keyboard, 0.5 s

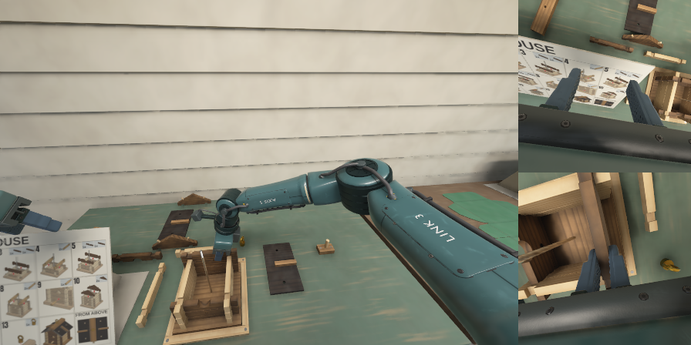R -126 492 346, -26 97 -2, -10 0 100, 13. L -468 276 255, -5 88 46, 99 0 10, 63. Base. Head -7 30. Camera 603, 0 50 87, 100 0 0

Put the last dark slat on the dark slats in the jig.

R> f2 z19
